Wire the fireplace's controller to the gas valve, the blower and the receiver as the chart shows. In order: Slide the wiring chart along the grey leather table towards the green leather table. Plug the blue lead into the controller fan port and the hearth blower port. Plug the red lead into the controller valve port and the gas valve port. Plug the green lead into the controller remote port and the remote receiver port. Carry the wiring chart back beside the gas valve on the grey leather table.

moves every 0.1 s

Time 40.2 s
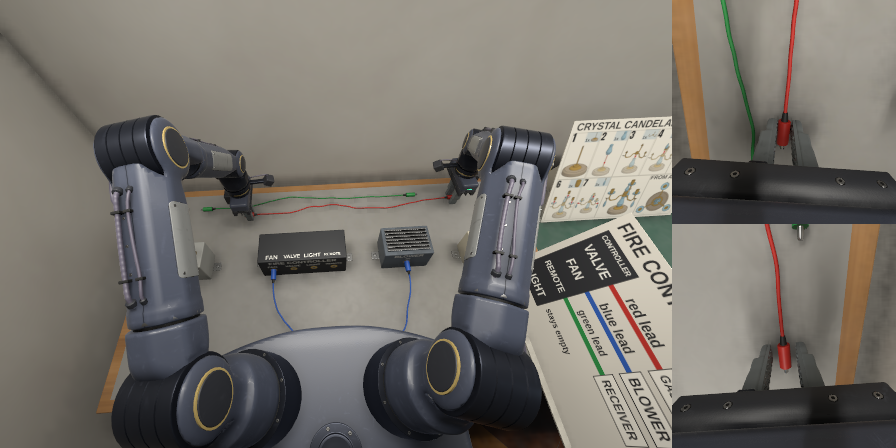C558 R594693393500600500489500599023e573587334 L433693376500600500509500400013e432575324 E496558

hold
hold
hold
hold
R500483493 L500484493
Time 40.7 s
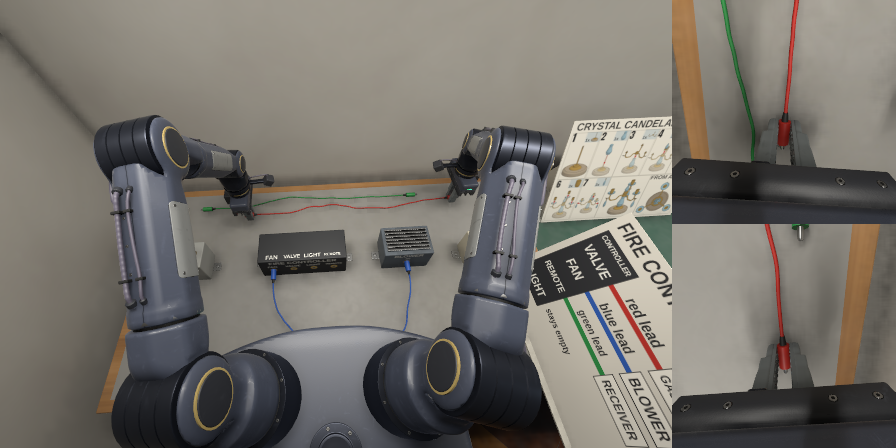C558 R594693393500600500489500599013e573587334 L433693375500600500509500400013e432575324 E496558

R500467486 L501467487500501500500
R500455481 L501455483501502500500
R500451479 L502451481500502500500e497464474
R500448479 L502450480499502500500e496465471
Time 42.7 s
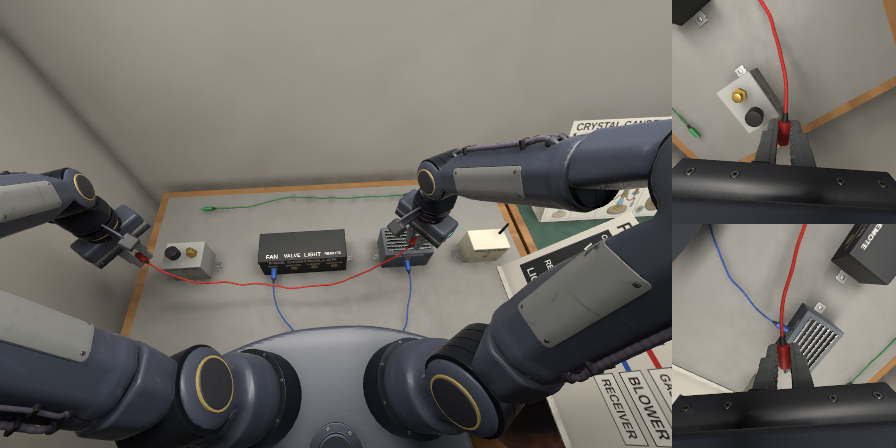C558 R542647326500600501432500573013e566532278 L394647316501600500442500418013e415535263 E496558

R466510486499481501500 L487510488500519500500
R468512491499481501500 L491512493500519501500
R469512494500482501500 L493512496500519501500
R470512494500482500500 L494512496500518500500
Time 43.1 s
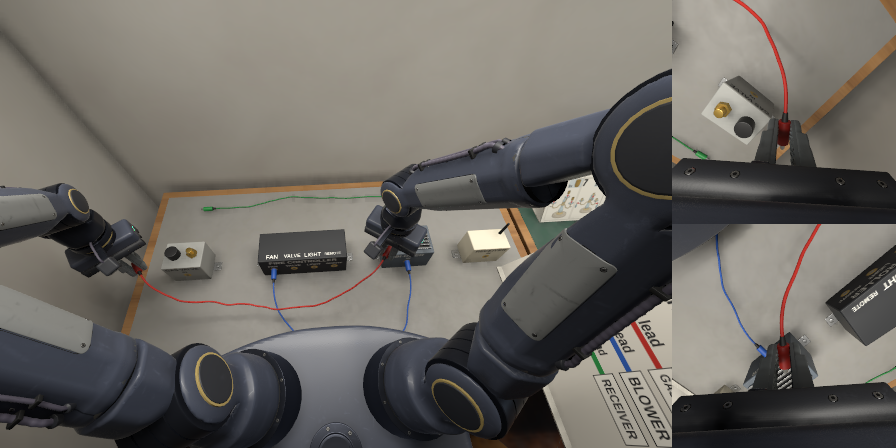C558 R528653323500600500414500551013e559532284 L390653313500600500421500438013e413537265 E496558

R469513494500482500500 L494513496500518500500
R466514495500482501500 L495514497500519500500
R463516495500481501500 L497516497500519500500
R458519495500481500500 L499518498500518500500
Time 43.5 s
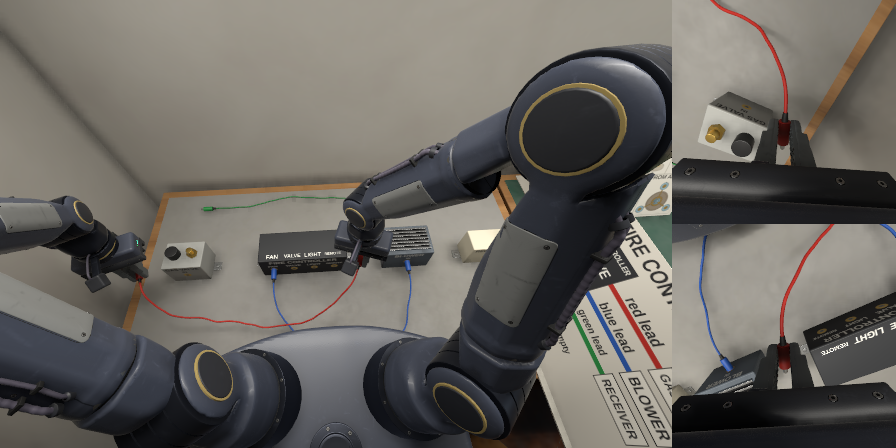C558 R512660321500600500403500524013e548535293 L388660312500600500407500463013e410539269 E496558

R454520496501483500500 L501519498500517500500
R452520496501484501500 L503520499501517500500
R455520495500485501500 L504520499501515500500
R463517496500487501500 L504517499500513500500
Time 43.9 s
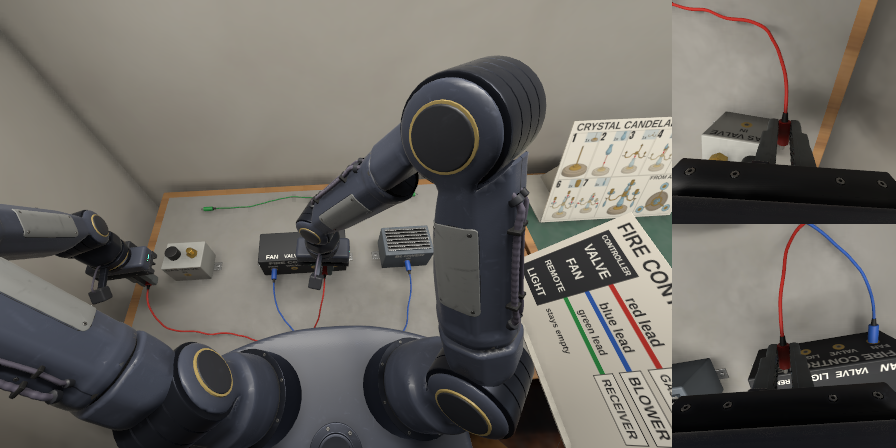C558 R494668319501600500400501503013e529542301 L389668312500600500401501484013e406543274 E496558

R472512498500490501500 L503512499500510500500
R485506498 L503505499
L502501499
R501499499 L501499499500500501500
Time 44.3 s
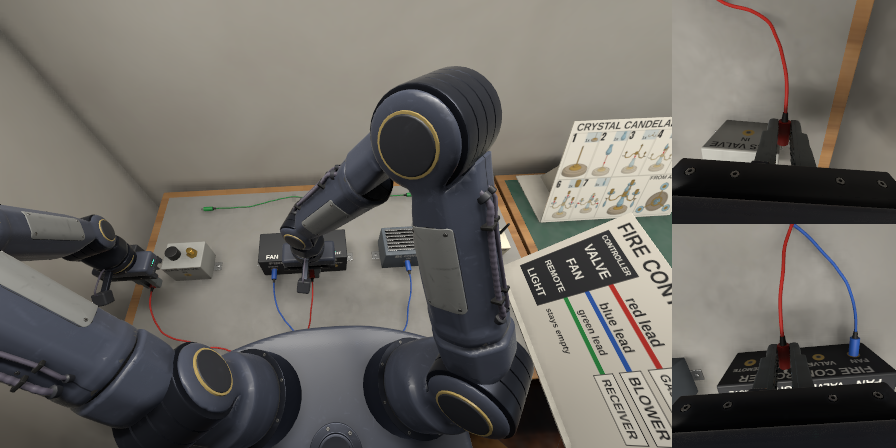C558 R486672318500600500400500494013e523546303 L389672312500600500400500493013e405545276 E496558

R501499500500500500500
L501499499500500500500
hold
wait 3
R502500499
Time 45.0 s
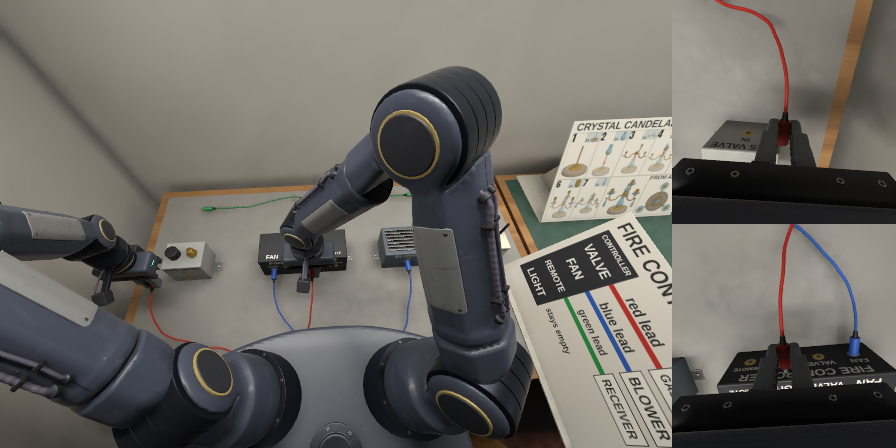C558 R486672319500600500400500494013e523546303 L389672312500600500400500493013e405545277 E496558

L501498500
R502499499
hold
hold
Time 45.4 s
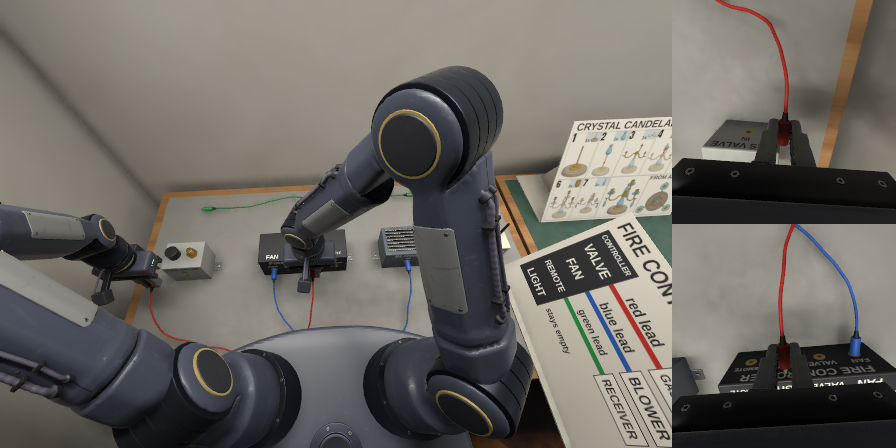C558 R486672319500600500400500494013e523546303 L389672312500600500400500493013e405545276 E496558

hold
R488508499 L514507500
R476516499 L526516501
R472521499500499500500 L530521502
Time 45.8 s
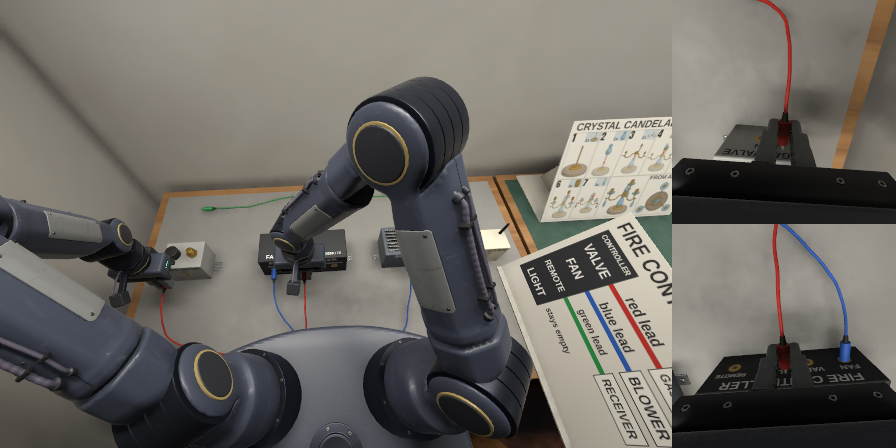C558 R480675319500600500400500494013e517549304 L395675313500600500400500493013e406546280 E496558

R475521499 L527520502
R484520501 L518519503
R493517504501500501500 L508517504
R499510507 L502510507501500500500
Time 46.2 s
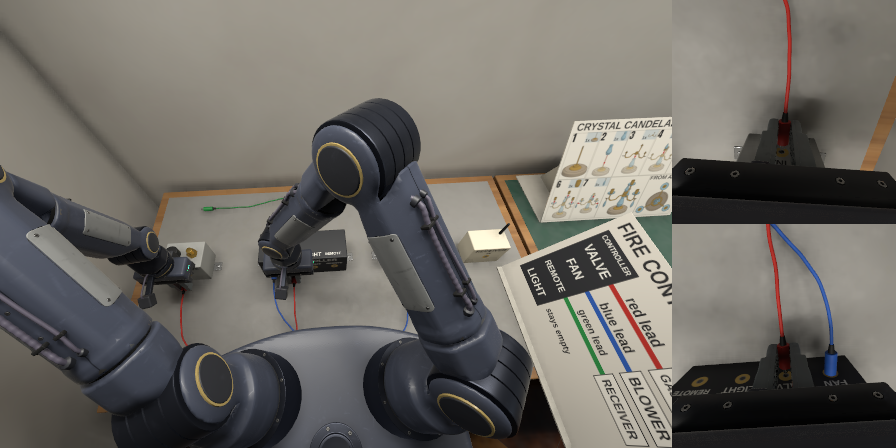C558 R473685320500600500400500493013e509557306 L402685315500600500400500493013e407551290 E496558

R500503509501500500500 L501503509
R501500511502500500500e503503506 L501499511502500500500
R500500512 L500499512
R500499514 L500499514502501500500
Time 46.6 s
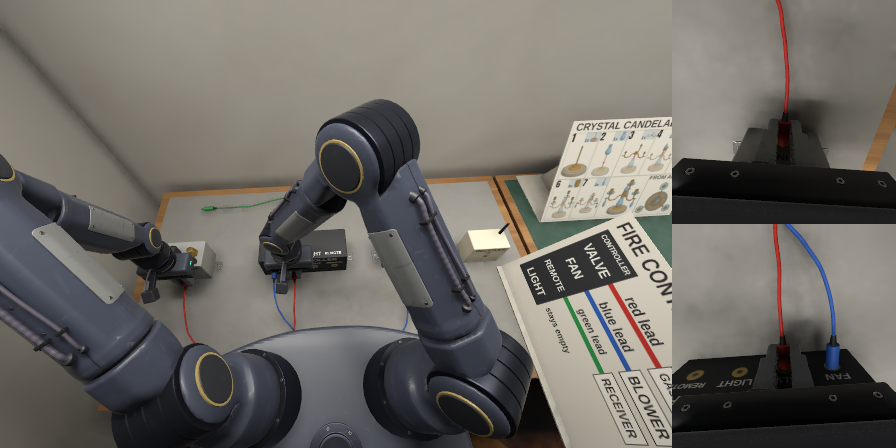C558 R473685324500600501400500492013e509559310 L402685319501600500400501493013e407552294 E496558

R499499516502500501500 L500499517
R500500513 L500499516503500501500
hold
hold
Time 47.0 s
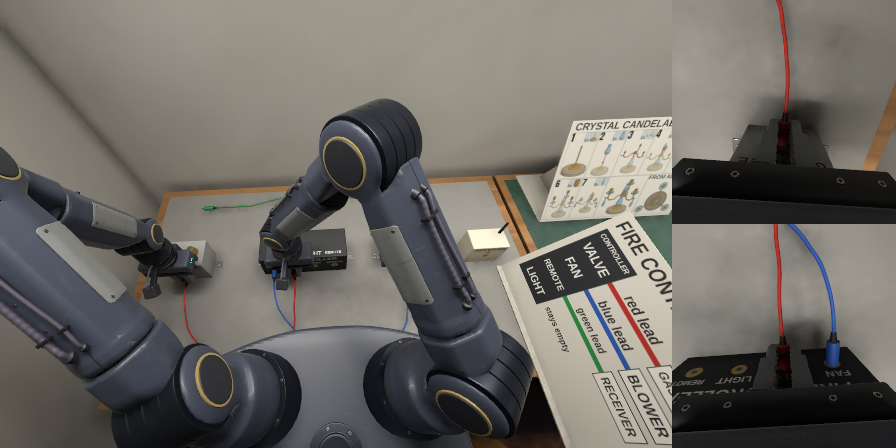C558 R473685325500600500400500492013e510559312 L402685320500600500400500493013e407553295 E496558

R500500504502500500500 L501499503502501500500
R501500497500500500500 L501499496501501500500
R501500496 L502499495500500500500
L502499496
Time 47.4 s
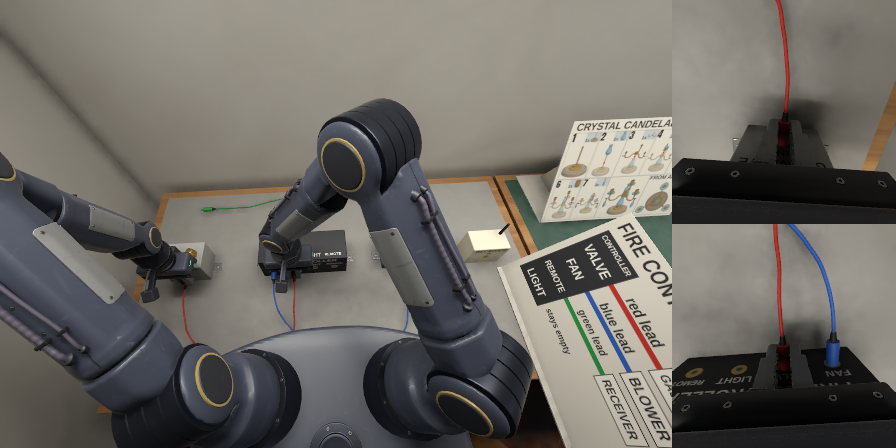C558 R473685323500600500400500492013e510559309 L402685318500600500400500493013e407552292 E496558

hold
hold
hold
R501500498500500500514 L502499498499500500514
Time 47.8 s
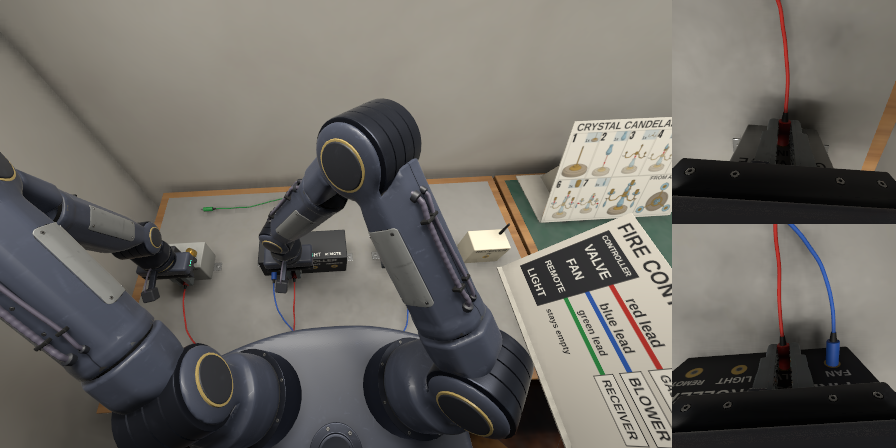C558 R473685323500600500400500493013e510558309 L402685318500600501400500493013e407552292 E496558

R501500499 L502499499
R501500500
hold
R501499499
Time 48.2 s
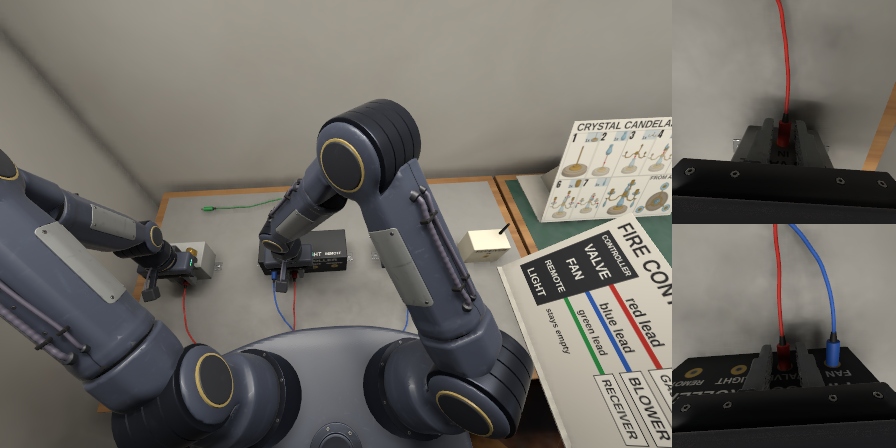C558 R473685324500600500400500493027e510559309 L402685318500600500400500493027e407552293 E496558

hold
hold
hold
R501483495 L500483495
R502466491500502501500 L500467491501499500500
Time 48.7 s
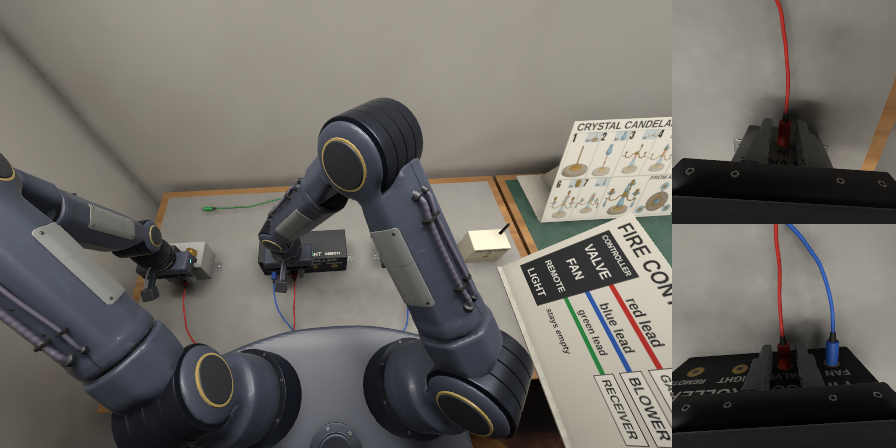C558 R473682322500600500400500493027e511557308 L402682317500600500400500493027e408550290 E496558

R502455490500505501500 L502456490501495500500
R504452494500508500500 L502452493500490500500
R512462505499513500500 L501456497499486500500
R523476517499517500500 L500463503500483500500
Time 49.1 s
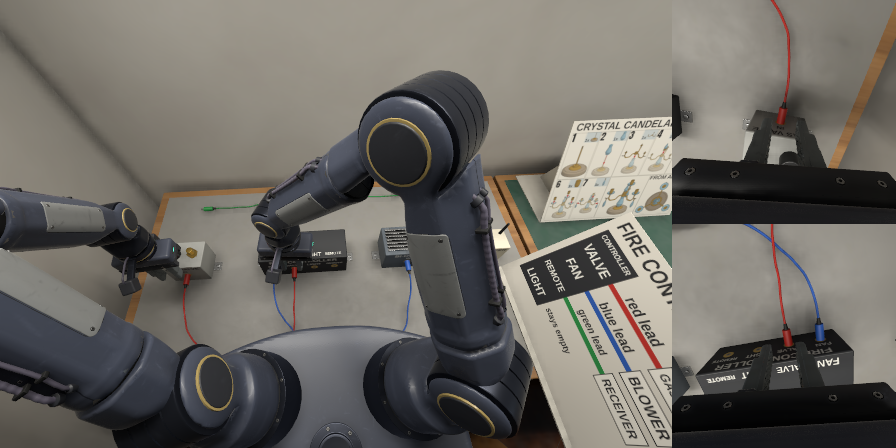C558 R474665321499600500400499502027e521545301 L402665315500600501402500483027e413539273 E496558

R532489527500518500500 L500473512500482500500
R538495532500519500500 L500479519500481500500
R540498534500519499500 L499487526499482500500
R541499534500519499500 L499493531500482500500
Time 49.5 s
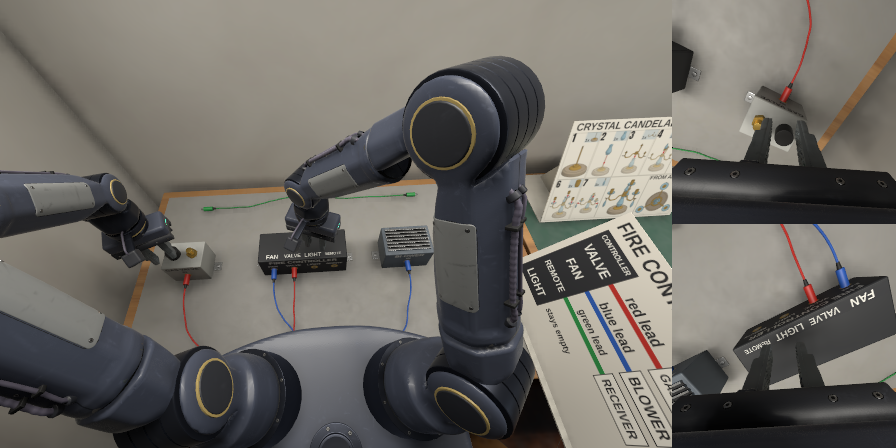C558 R488661333499600500405499530027e531543303 L402654321500600500410500456027e416537272 E496558

R541500534500518500500 L499497535500482500500
R541500534501518500500 L500498537500482500500
R541502534501519500500 L500499538500481500500
R540504534500519500500 L499500538501482500500
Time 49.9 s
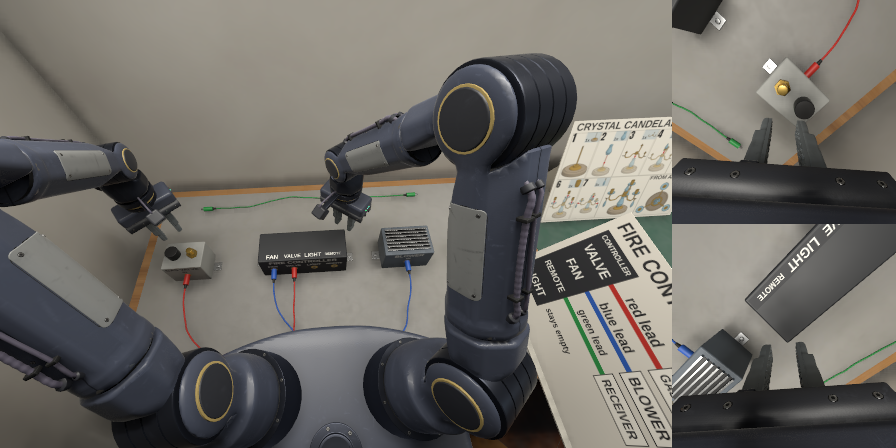C558 R508661350500600500419500559027e539545307 L401653339500600499428500430027e417541284 E496558

R539507533500518500500 L499501537501482500500
R541509534500518500500 L499503536500481501500
R540511533501518500500 L499508533500482501500
R539512533501518500500 L499512532501483500500
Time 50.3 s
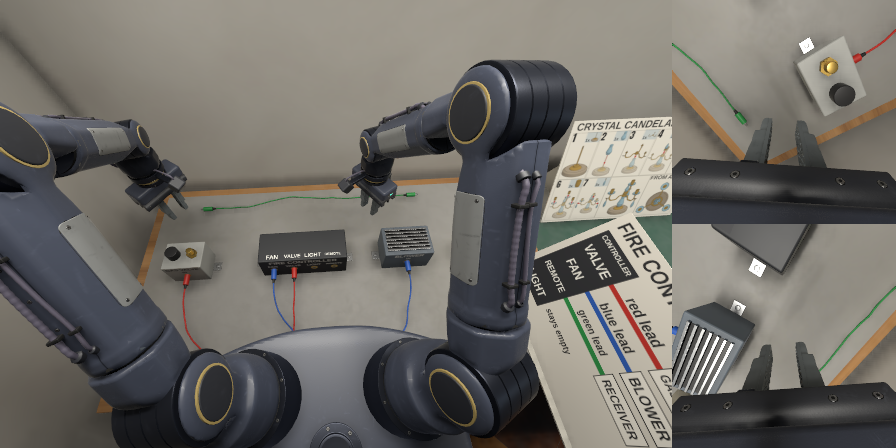C558 R525665365499600500438500579027e545550314 L400655355500600499450499413027e419548296 E496558

R539514533500519500500e514521521 L498517531501482500500
R539514532500518500500e514522521 L498521529501482500500
R539513532501518499500e512523520 L499524526501482500500
R539513533501519499500e512526520 L499527525500482500500
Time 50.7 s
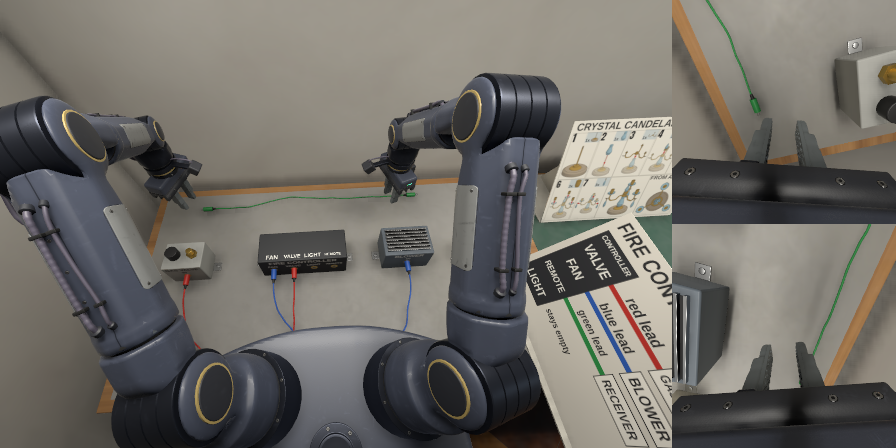C558 R542671380500600500463500593027e551559323 L399664368500600500476500403027e420559309 E496558

R539513533500519500500e512529520 L500528526500482500500
R537512531500517500500 L500525525501483501500
R531510526501514500500 L499521520501485501500
R524508519501511500500 L499516514501489500500
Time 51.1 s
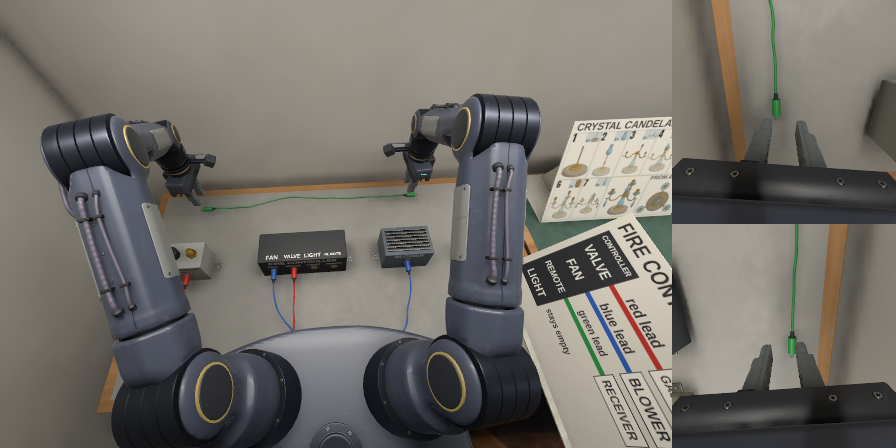C558 R557677393500600500488500599027e555571330 L399676379500600499501500400027e422572319 E496558

R513504510501506500500 L499508507501494500500
L500502502
R500498499
R500499499500500500500
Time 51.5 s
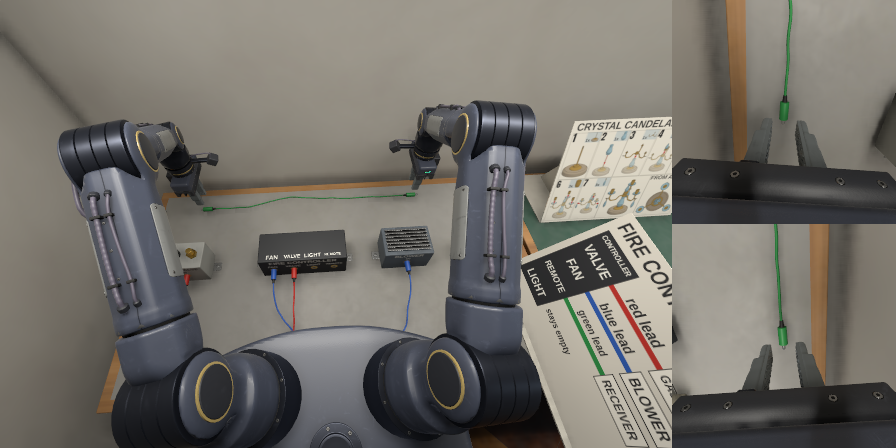C558 R561678396500600500493500600027e557574332 L399678381500600500507500400027e422575321 E496558

hold
hold
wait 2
L500499498
R499499498 L499499498
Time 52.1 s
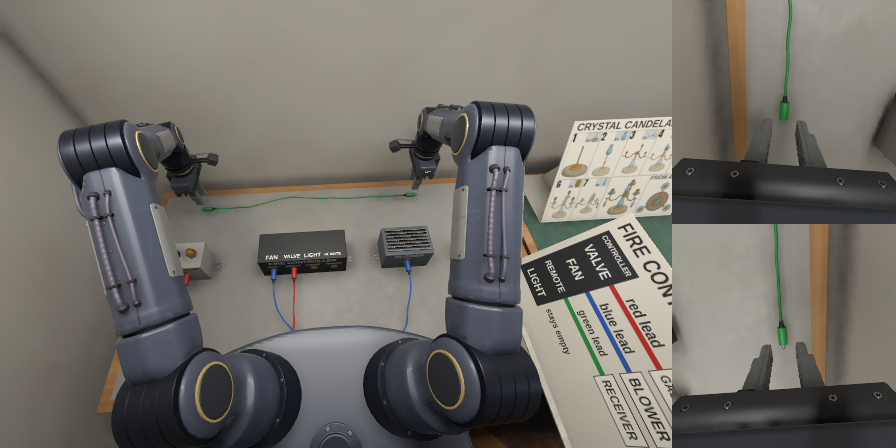C558 R561678397500600500493500600027e557574332 L399678381500600500507500400027e422574321 E496558

hold
hold
hold
R501512499 L502512500500499500500
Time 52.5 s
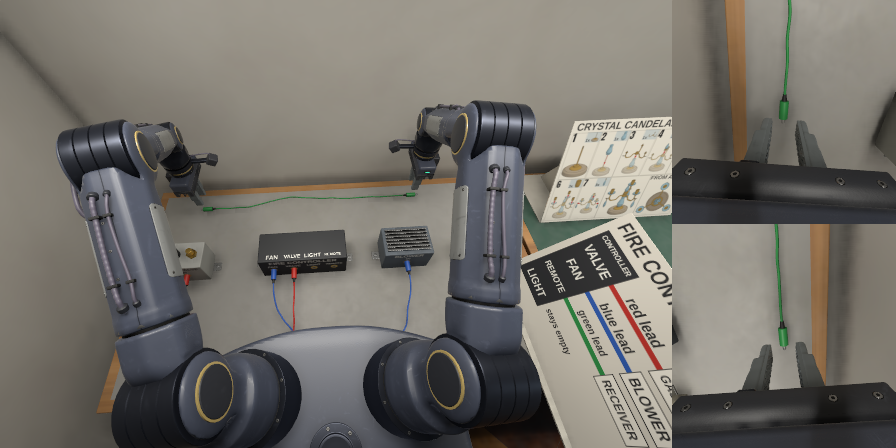C558 R560678396500600500493500600027e557574332 L398678381500600500507500400027e422574321 E496558

R501525499500501500500 L503525500499498500500
R501528498 L502528500
R501523499 L501523499
R501518498 L500518498
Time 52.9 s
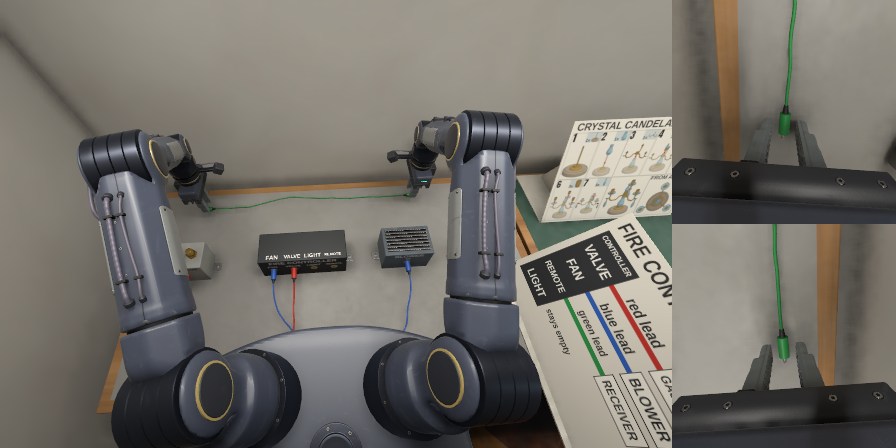C558 R561689396500600500494500600027e557581335 L399689381500600499508499400027e422582324 E496558

R500515498 L501515499
R500507499 L501507500
L500502499
hold
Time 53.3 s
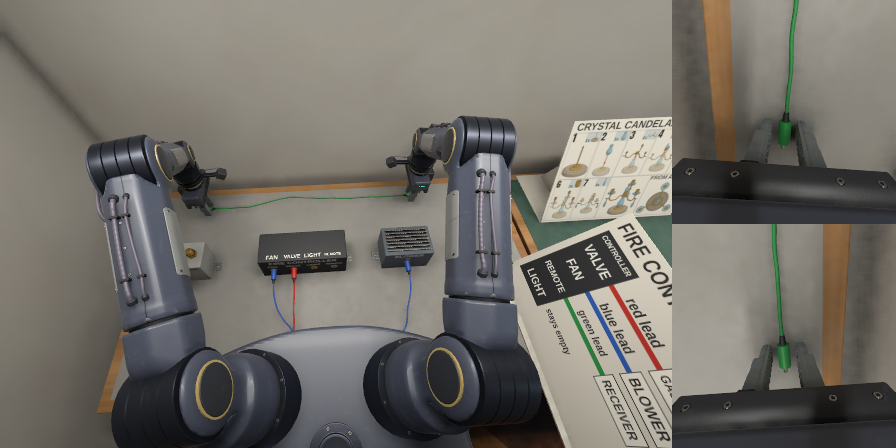C558 R561693396500600500494500600027e557583336 L399693382500600499508499400027e422585325 E496558

hold
R500499499500500499473 L501499499500500500473
hold
hold
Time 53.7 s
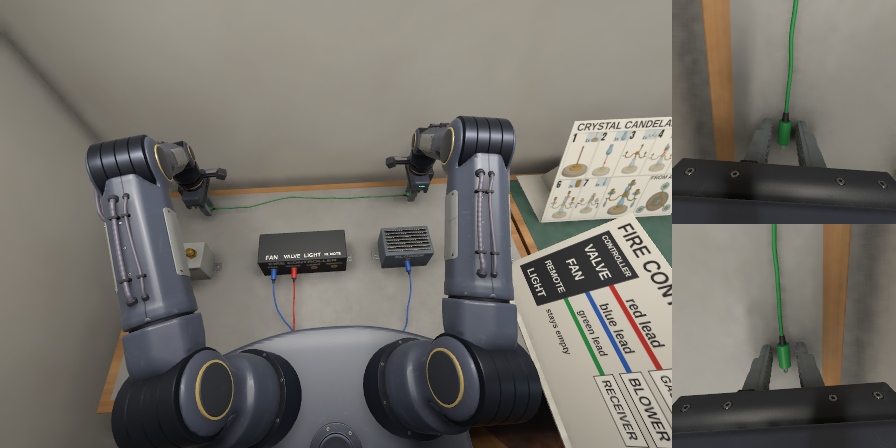C558 R561693396501600500494500600024e556583336 L399693382500600499508499400027e422585325 E496558

hold
L500499499
hold
hold
hold
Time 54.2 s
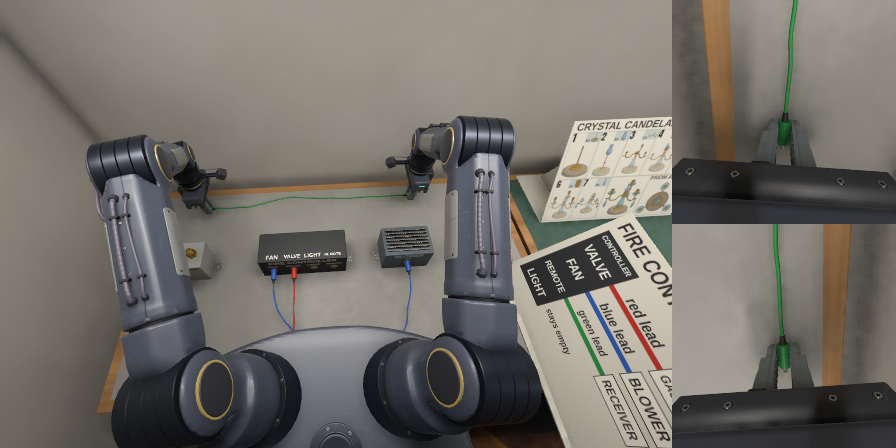C558 R561693396501600500494500600013e556583336 L399693381500600499508499400013e422585325 E496558

R500484493 L501484493
R500467487500499500500 L502467486e497470486
R501454482 L502454481501501500500e498460480
R501452479500499500500 L502452479500502499500
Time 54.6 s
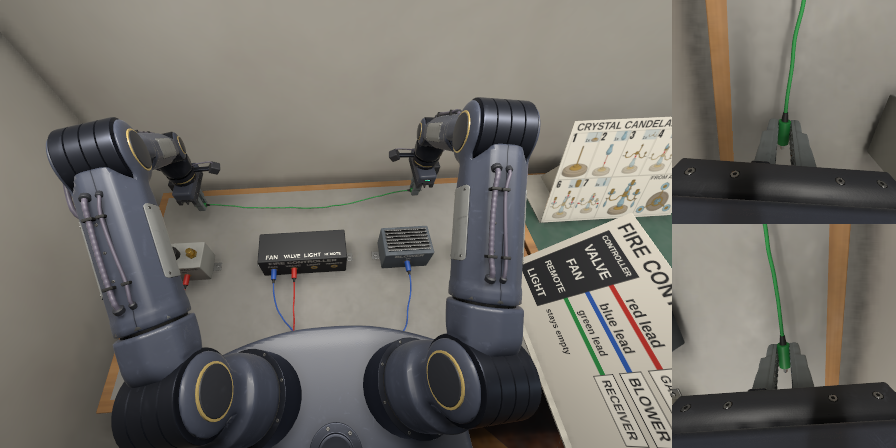C558 R561681391501600500493500600013e557572331 L400682377500600500508500400013e421573319 E496558

R501449478500498500500 L503449479499503500500
R502451477499498500500 L505450478499503500500
R505453474499496500500 L509452474500504500500
R509458469499494500500 L513458470500506500500
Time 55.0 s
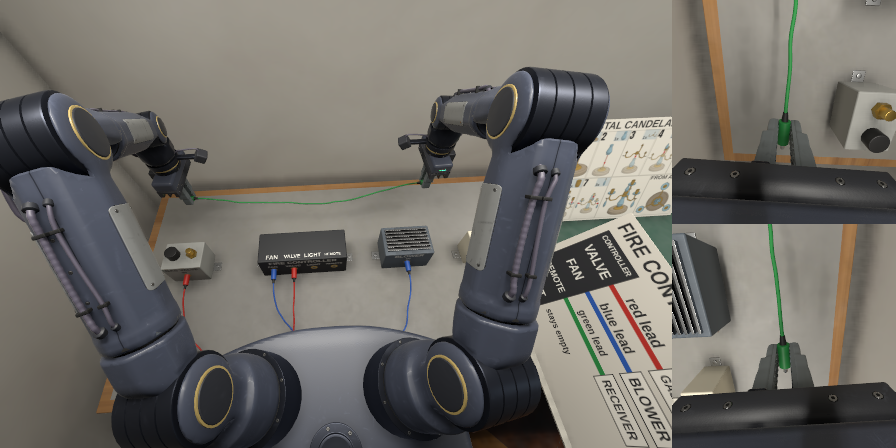C558 R562658380501600500488500599013e558554318 L403658365500600500502500400013e423555307 E496558

R515466463500492500500 L520466465499508500500
R521475458500489500500 L526475461499511500500
R525485456499487500500 L531484460499513500500
R527491456499486500500 L534491459500514500500
